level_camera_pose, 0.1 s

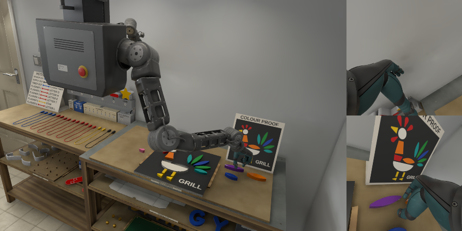R 392 673 1004, -1 100 1, 92 0 40, 18, tips 15 24 124, 15 71 125, 6 43 74, -10 41 66. L -186 256 1506, 0 100 0, -41 0 -91, 96, tips 15 12 123, 21 -106 124, 4 -106 125, -13 -107 122. Base. Camera 737, 3 38 92, 100 -7 0
R598668501499600501592500540018t500500500i500500500m500500500r500500500 L454564627500600500459500409096t500500500i500500500m500500500r500500500 B500500500

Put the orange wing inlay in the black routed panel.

R609668498500600500600500498018i499499500r500500499
